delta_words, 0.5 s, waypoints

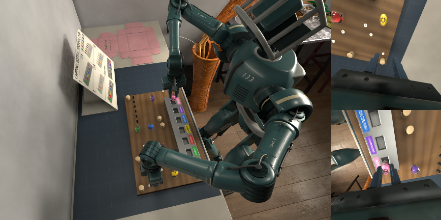R 42 817 752, 0 100 0, -98 0 -21, 21. L -41 808 308, 1 100 0, 22 0 -98, 38. Base. Camera 914, 0 78 62, 100 0 0

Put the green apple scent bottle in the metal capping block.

R down 1 close 21 L left 48 down 8 away 135 ccw 22 B500500500
